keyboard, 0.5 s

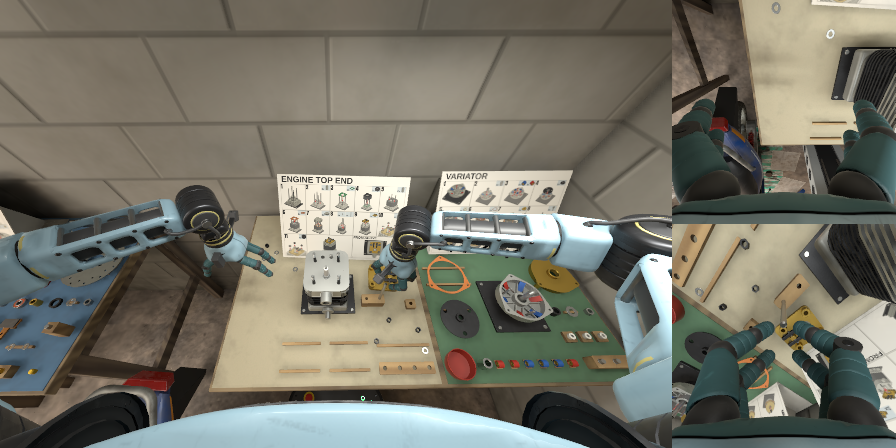R 148 566 262, 0 100 0, -71 0 70, 18, tips 18 -17 131, 19 17 131, -19 17 131, -19 -18 131. L -245 522 269, 0 100 -1, 100 0 0, 112, tips 19 77 124, 19 -77 124, -19 -77 124, -19 77 125. Base. Head 0 52. Camera 1526, 0 79 62, 100 0 0

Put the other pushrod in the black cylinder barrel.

R> d1 f1 x11 thumb 0 6 0 index 0 -5 0 middle 0 -5 0 ring 0 6 0
